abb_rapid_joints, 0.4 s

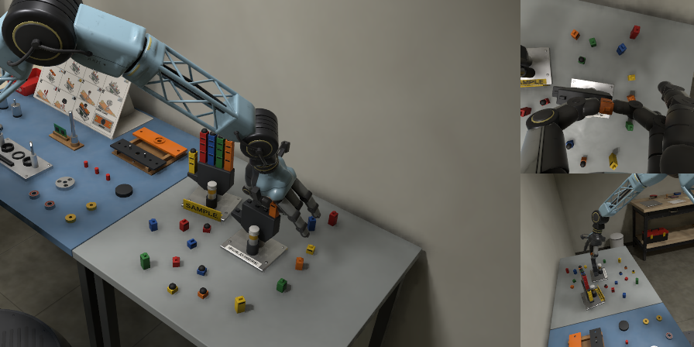R joints 33 42 23 89 1 38 30, 842 -176 147, 30 19 -94, 65 -76 5, 15, tips 0 -22 157, 30 94 176, 0 16 160, -30 94 176. Torso joints 448. Base. Camera 399 -1164 1022, 30 76 -58, 94 -32 7
MoveAbsJ [33.4,41.9,22.7,89.4,1.4,37.6,30.2], vmax, fine, tool0;
g_MoveTo 14.7;
Set_thumb [0.0,-21.6,156.7];
Set_index [30.3,94.2,176.3];
Set_middle [0.0,16.4,159.6];
Set_ring [-30.3,94.2,176.4];
Set_torso [448.4];
Set_base [0.0,0.0,0.0];

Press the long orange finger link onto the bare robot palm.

MoveAbsJ [33.1,42.9,22.3,89.5,1.3,36.7,30.1], vmax, fine, tool0;
g_MoveTo 0.4;
Set_thumb [0.0,-8.1,149.9];
Set_index [30.3,94.1,176.3];
Set_middle [0.0,-6.5,146.1];
Set_ring [-30.3,94.1,176.4];
